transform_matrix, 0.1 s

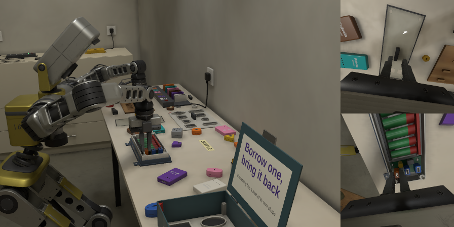R 405 -130 852, 0 0 -100, 96 27 0, 13. L 351 329 858, 0 0 -100, -18 98 0, 26. Base. Camera 516 -1533 1430, -1 95 -30, 100 0 -3
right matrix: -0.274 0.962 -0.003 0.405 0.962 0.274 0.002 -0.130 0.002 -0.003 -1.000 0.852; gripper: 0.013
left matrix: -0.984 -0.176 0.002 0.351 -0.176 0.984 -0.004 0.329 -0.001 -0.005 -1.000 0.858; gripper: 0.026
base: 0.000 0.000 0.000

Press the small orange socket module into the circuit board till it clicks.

right matrix: -0.274 0.962 -0.003 0.405 0.962 0.274 0.002 -0.130 0.003 -0.002 -1.000 0.842; gripper: 0.000
